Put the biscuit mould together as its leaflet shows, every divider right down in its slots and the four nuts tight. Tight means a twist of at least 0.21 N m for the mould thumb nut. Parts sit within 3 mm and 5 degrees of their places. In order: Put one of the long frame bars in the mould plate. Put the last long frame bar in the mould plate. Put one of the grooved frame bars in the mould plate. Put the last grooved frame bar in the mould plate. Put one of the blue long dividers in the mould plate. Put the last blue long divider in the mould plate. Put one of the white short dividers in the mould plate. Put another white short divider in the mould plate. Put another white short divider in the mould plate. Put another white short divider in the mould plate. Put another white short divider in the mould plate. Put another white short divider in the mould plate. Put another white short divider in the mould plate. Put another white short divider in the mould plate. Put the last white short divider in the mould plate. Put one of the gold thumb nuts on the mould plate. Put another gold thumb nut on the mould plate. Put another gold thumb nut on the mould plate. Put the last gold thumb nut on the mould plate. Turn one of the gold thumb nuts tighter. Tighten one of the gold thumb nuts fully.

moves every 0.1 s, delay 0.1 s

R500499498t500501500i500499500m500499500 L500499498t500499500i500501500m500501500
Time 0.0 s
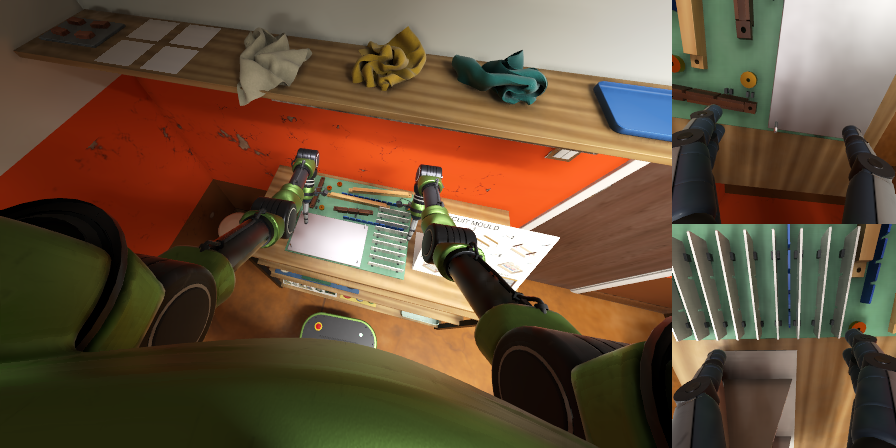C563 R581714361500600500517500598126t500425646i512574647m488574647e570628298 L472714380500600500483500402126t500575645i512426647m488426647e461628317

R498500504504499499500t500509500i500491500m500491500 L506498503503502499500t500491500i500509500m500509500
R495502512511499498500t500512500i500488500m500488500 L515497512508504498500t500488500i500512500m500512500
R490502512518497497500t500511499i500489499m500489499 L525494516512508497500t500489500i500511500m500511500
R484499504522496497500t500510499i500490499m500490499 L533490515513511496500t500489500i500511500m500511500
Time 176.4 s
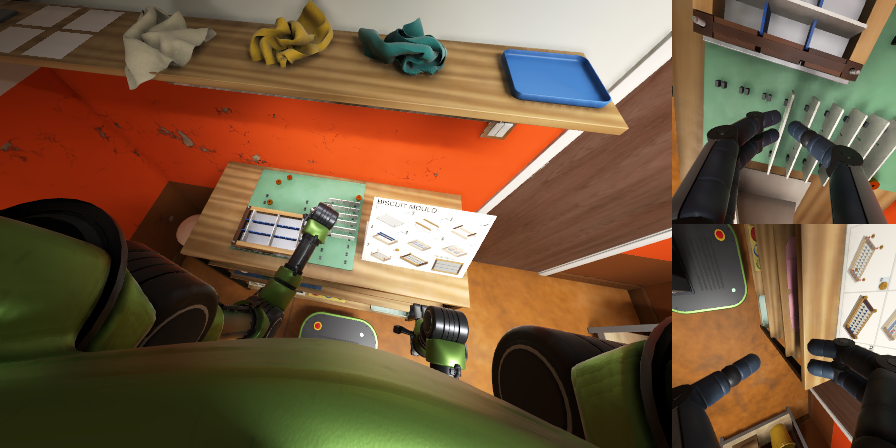C563 R564695260507593537517462591045t500468630i512531630m488530630e546630171 L494711351499600499504501600008t500513646i512488647m488488646e453655258

L518515498
L507509499500504499500
hold
hold
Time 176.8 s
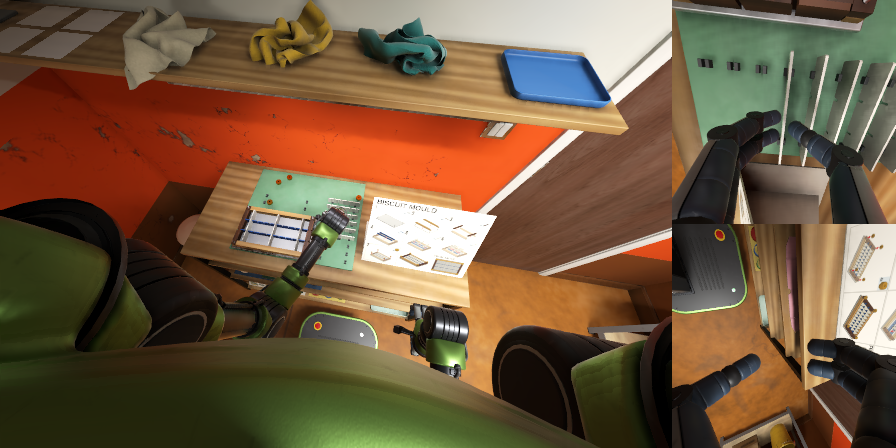C563 R563695260507593537517462591045t500468630i512531630m488530630e546630171 L503716350499600500517500598008t500513646i512488647m488488646e454654260

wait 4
L499500500
hold
hold
hold
L499505500
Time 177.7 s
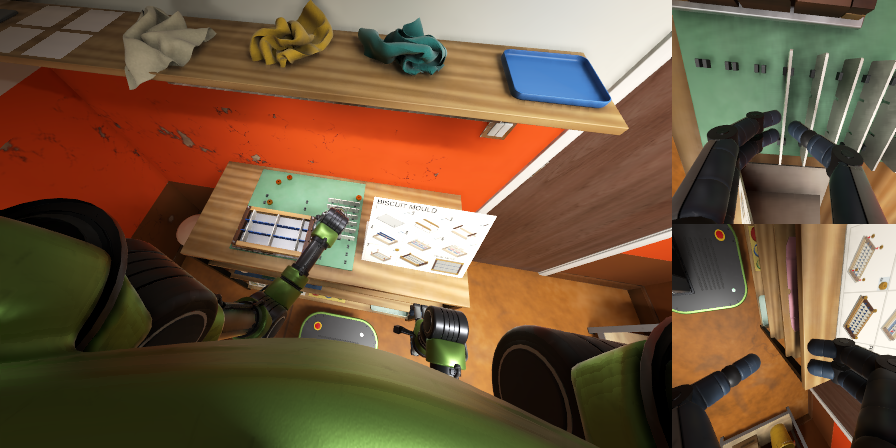C563 R564695260507593537517462591045t500468630i512531630m488530630e546630171 L503716350500600500518500598008t500513646i512488647m488488646e454654260

L498511500
L498515500
L498515500
L499511500
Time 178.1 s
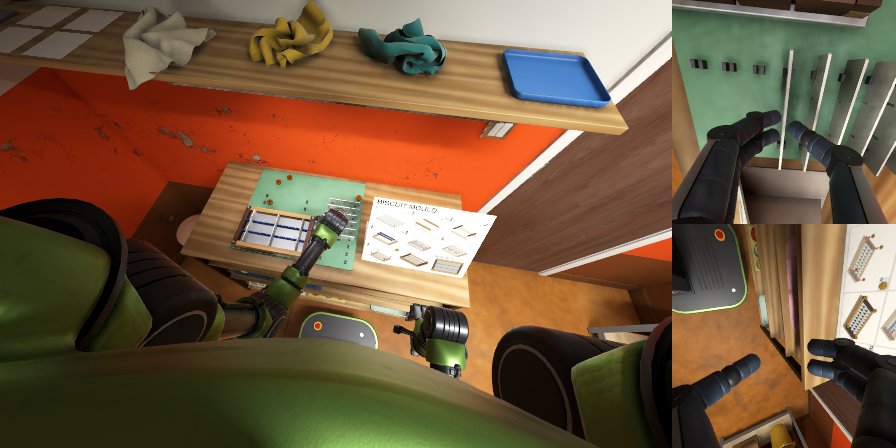C563 R563695260507593537517462591045t500468630i512531630m488530630e546630171 L503719350500600500518500598008t500513646i512488647m488488646e454654260

hold
hold
hold
hold
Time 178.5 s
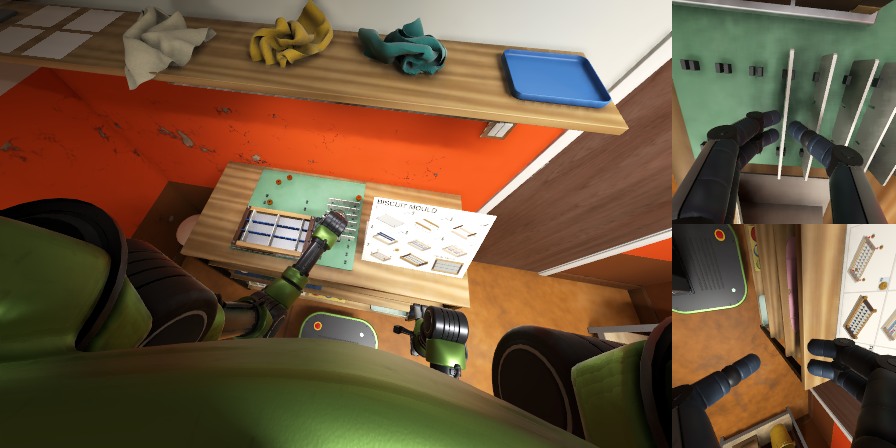C563 R564695260507593537517462591045t500468630i512531630m488530630e546630171 L503721350500600500518500598008t500513646i512488647m488488646e454654260

Lt500495500i500504500m500504500
Lt500494500i500505500m500505500
Lt500494500i500505500
Lt500499500i500505500m500505500
Lt500496498i500503499m500502499
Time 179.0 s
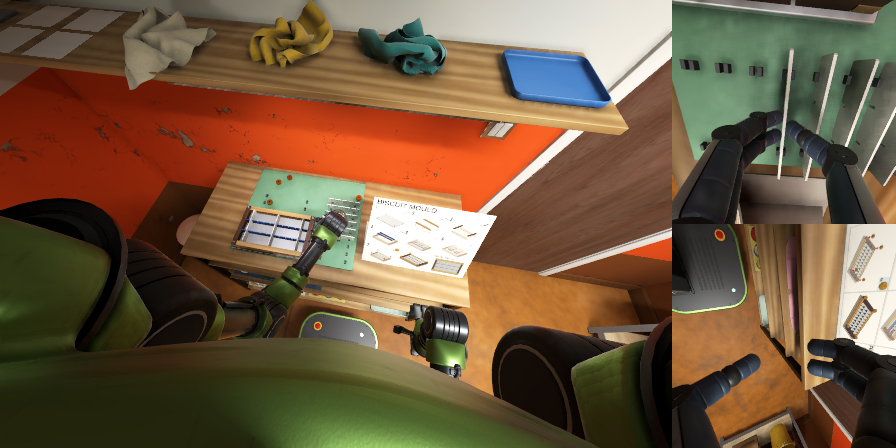C563 R564695260507593537517462591045t500468630i512531630m488530630e546630171 L503721350500600500518500598001t500509646i512491647m488491647e454654260

Lt500492496i500505497m500505498
Lt500488494i500507496m500507496
Lt500488494i500508496
L500498500m500508496
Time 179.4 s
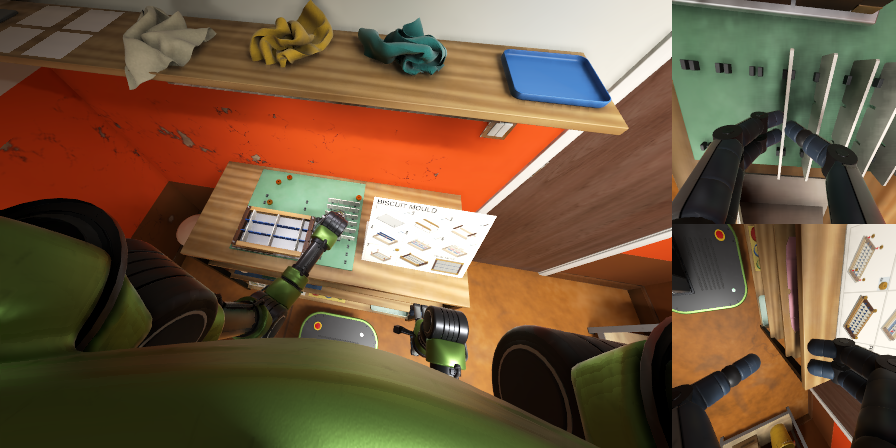C563 R564695260507593537517462591045t500468630i512531630m488530630e546630171 L503722350500600500518500598000t500508645i512492647m488492647e454654260

L500491500t500489495i500509496
L500480500500499499500
L497466500500497499500m500508497
L492455500500492500500
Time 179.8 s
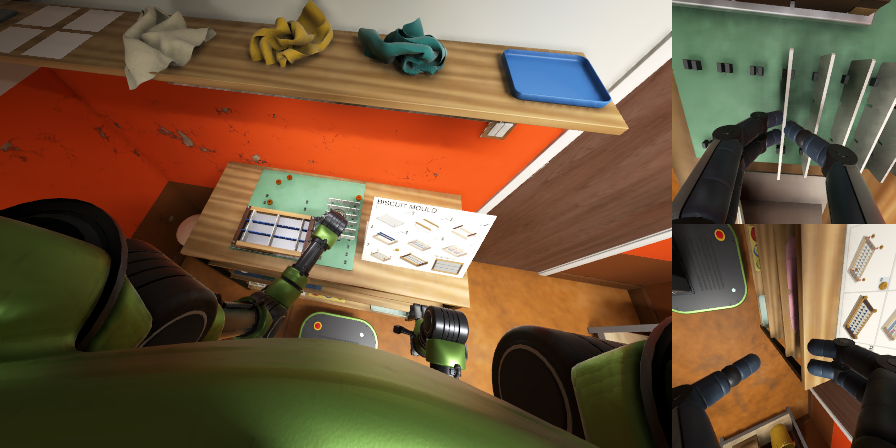C563 R564695260507593537517462591045t500468630i512531630m488530630e546630171 L503720350500600500518500598000t500507645i512492647m488492646e454654260

L476459500499478500500
L459469500497463500500
L446483500497450500500
L439492501497444500500
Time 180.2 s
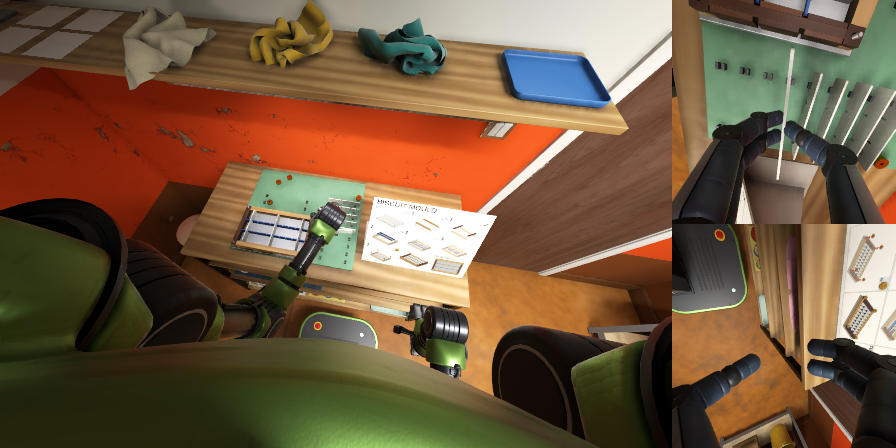C563 R563695260507593537517462591045t500468630i512531630m488530630e546630171 L497708350501600499501501600000t500507645i512492646m488492646e453655259

L436498502497441500500
L435500502497440499500
L435501502497440499500
L436502502497440498500
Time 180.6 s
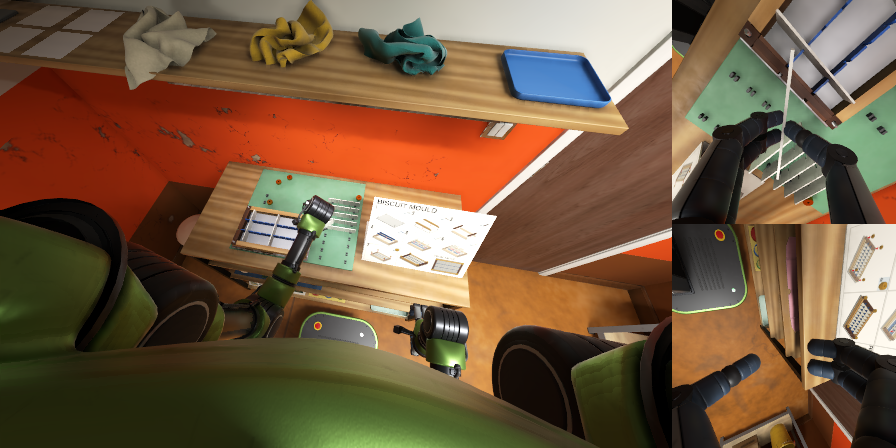C563 R564695260507593537517462591045t500468630i512531630m488530630e546630171 L479706351503600497445505583000t500507645i512492646m488492646e452655259

L439505501498443498500
L444509501498448499500
L459515500499463500500
L475519500499478500500
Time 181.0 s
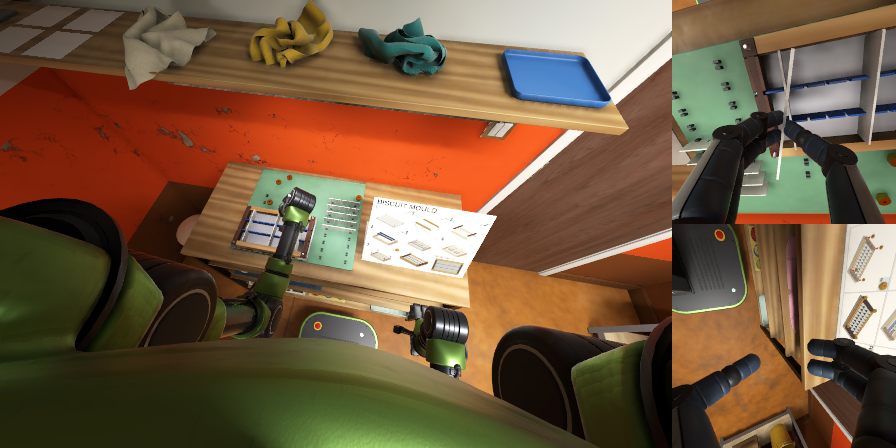C563 R564695260507593537517462591045t500468630i512531630m488530630e546630171 L460707351508600498407509537000t500507645i512492646m488492646e452654262

L489516499
hold
hold
hold
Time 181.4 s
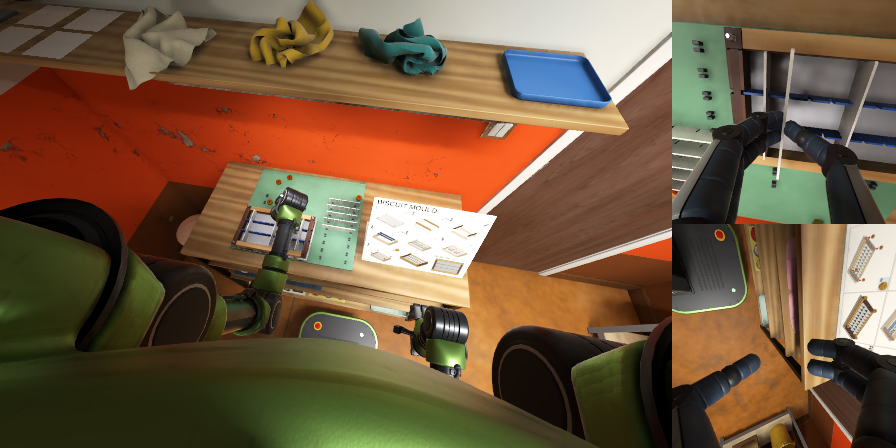C563 R564695260507593537517462591045t500468630i512531630m488530630e546630171 L454712351509600498402509519000t500507645i512492646m488492646e452654264

L500500500
hold
L500500500500499501500t500490496m500509496
L500500500
L501501500500498503500
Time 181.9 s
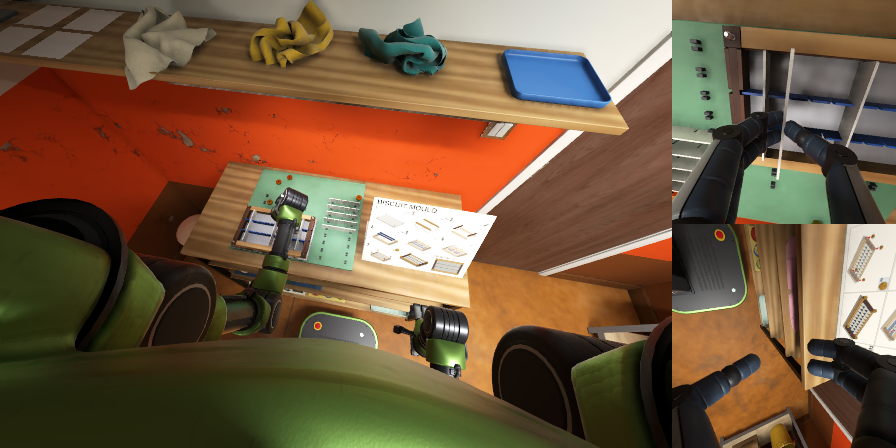C563 R564695260507593537517462591045t500468630i512531630m488530630e546630171 L454712351508600498402509518000t500508645i512492646m488492646e452654264

L501503500
L501505500
L500507500
L500507500
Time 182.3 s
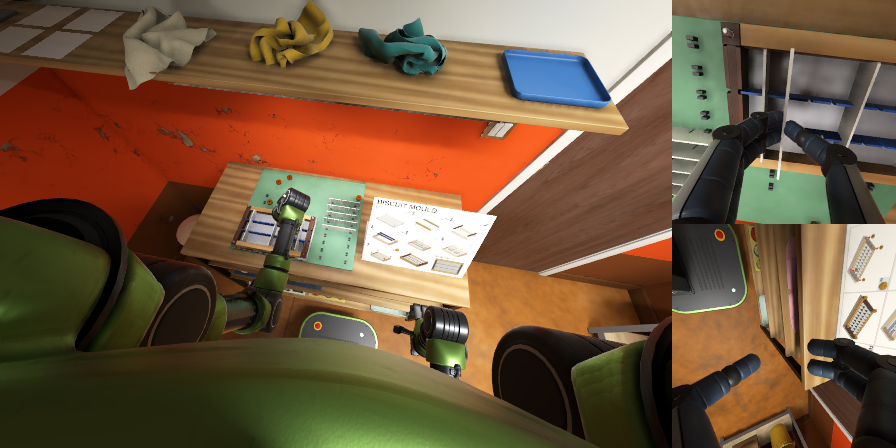C563 R564695260507593537517462591045t500468630i512531630m488530630e546630171 L454713352506600498402506516000t500508645i512492646m488492646e452654265

L500507499
L500507499
L500507499
L500508499
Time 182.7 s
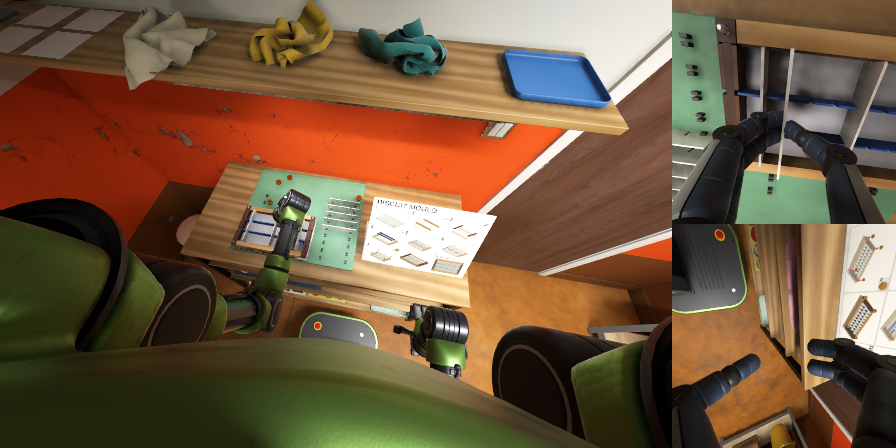C563 R564695260507593537517462591045t500468630i512531630m488530630e546630171 L455716352506600498402506516000t500508645i512492646m488492646e452654265

L500507500
L500507500
L500507500
L500507499
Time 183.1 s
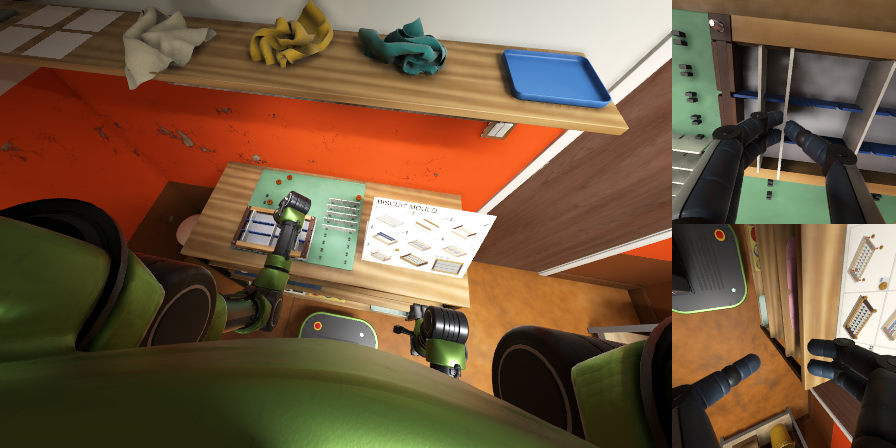C563 R564695260507593537517462591045t500468630i512531630m488530630e546630171 L455718352506600498402506516000t500508645i512492646m488492646e452654265

L500505499
hold
hold
hold
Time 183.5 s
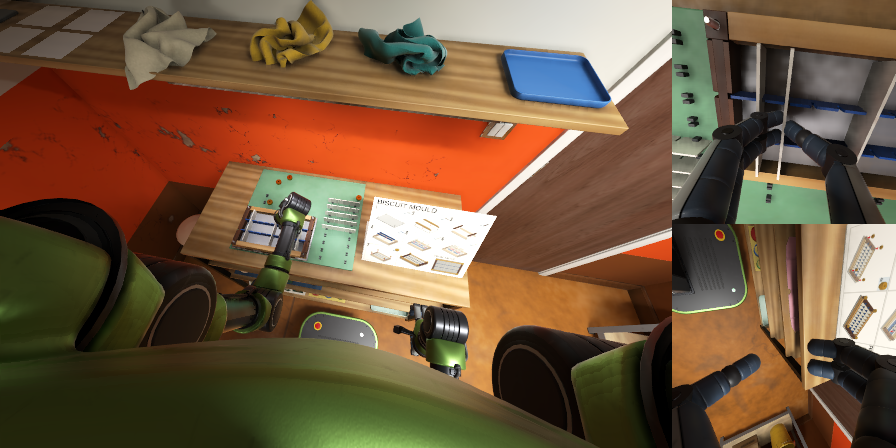C563 R564695260507593537517462591045t500468630i512531630m488530630e546630171 L455719352506600498402506516000t500508645i512493646m488492646e452654266

Lt500495498i500504498m500504498
Lt500500501i500501500m500501500
Lt500502500i500499500m500499500
Lt500503500i500497500m500497500
Lt500503499i500496500m500496500
Li500497500m500497500
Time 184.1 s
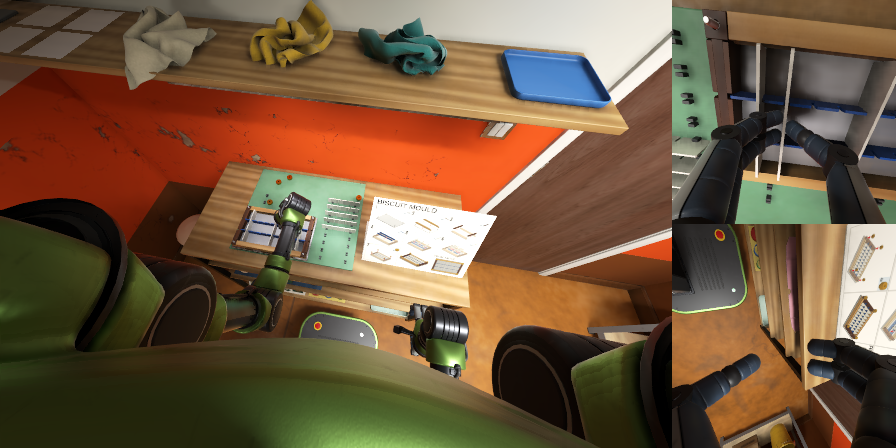C563 R564695260507593537517462591045t500468630i512531630m488530630e546630171 L455720352506600498402506516002t500510646i512491647m488491646e452654266

Lt500502500i500499500m500499500
hold
L500497499
L500491499
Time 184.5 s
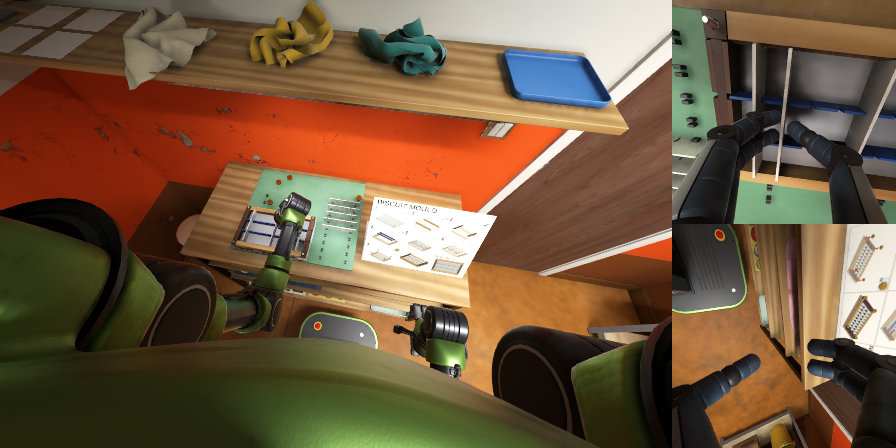C563 R564695260507593537517462591045t500468630i512531630m488530630e546630171 L455720352506600498402506516007t500512645i512488647m488488646e452654266

L500484500
L500477500
L508478501501507500500
L522483503501520501500
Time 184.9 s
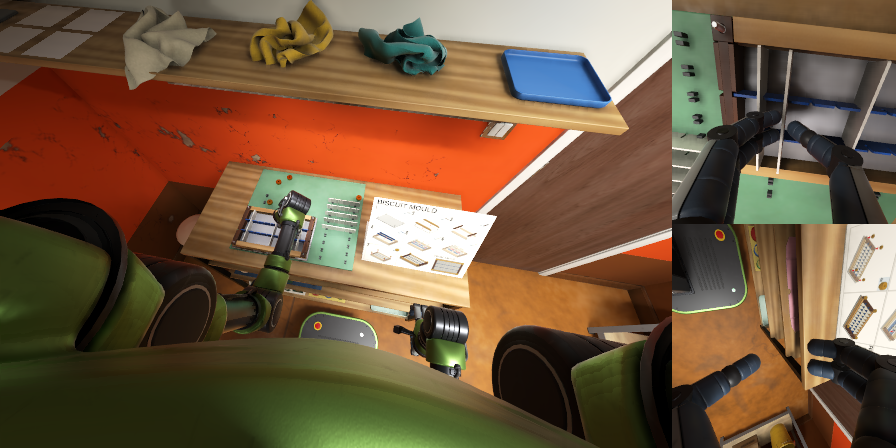C563 R564695260507593537517462591045t500468630i512531630m488530630e546630171 L455716352506600498402506517007t500513645i512488647m488488646e452654265

L539490505501536501500
L553494507501548502500
L562496508501556502500
L566497508502560502500
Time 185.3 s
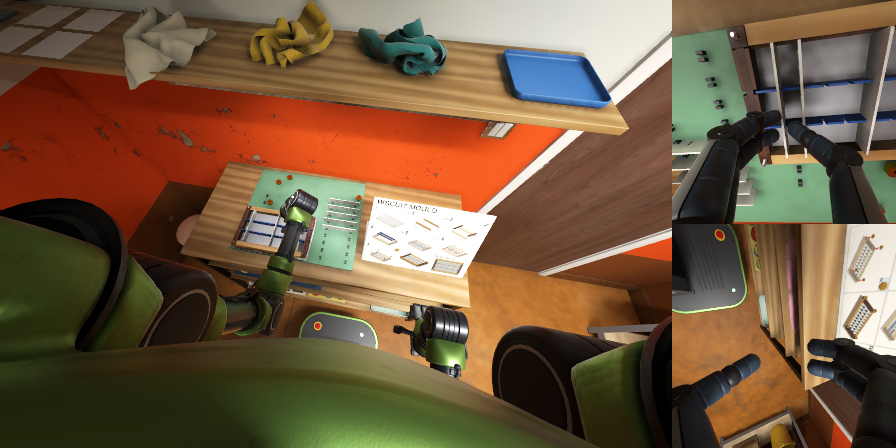C563 R564695260507593537517462591045t500468630i512531630m488530630e546630171 L464712353504600498410505544007t500513645i512488647m488488646e453654264

L568497509502561501500
L568497509502562500500
L568498509503561500500
L567501509503561499500
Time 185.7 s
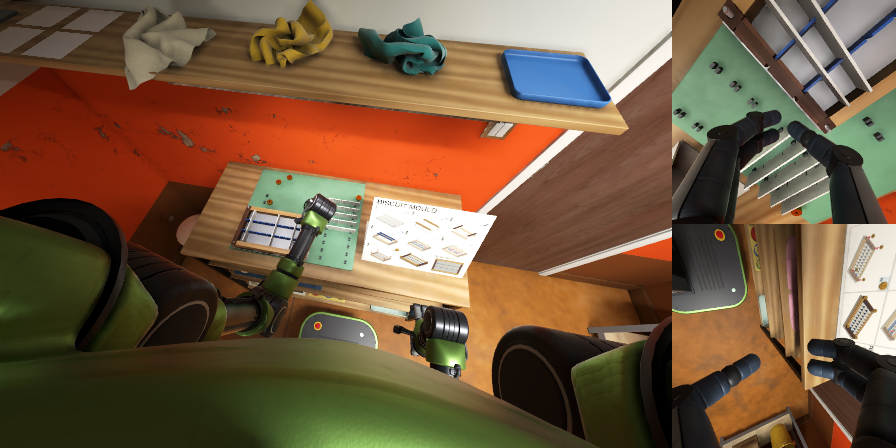C563 R564695260507593537517462591045t500468630i512531630m488530630e546630171 L484711356500600497454503589007t500513645i512488647m488488646e455654264

L557508508503552499500
L541515506502537499500
L524517503502522499500
L511513501
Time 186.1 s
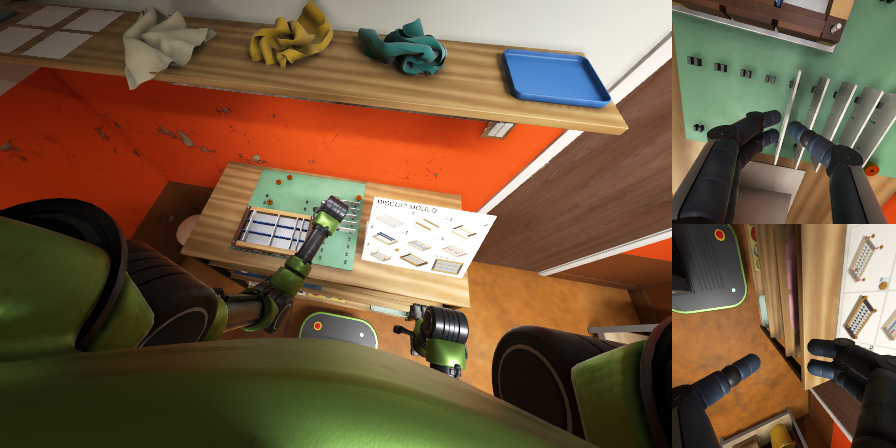C563 R563695260507593537517462591045t500468630i512531630m488530630e546630171 L502713359499600499509501600007t500513645i512488647m488488646e458653267

hold
hold
L500501499500500499500
hold
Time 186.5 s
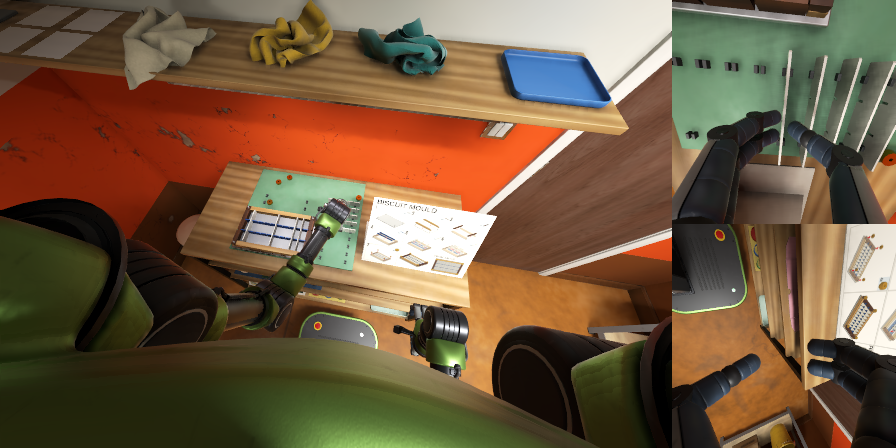C563 R563695260507593537517462591045t500468630i512531630m488530630e546630171 L505716359499600500518500598007t500513645i512488647m488488646e458653267

hold
L499505499
L499510499
L498514499
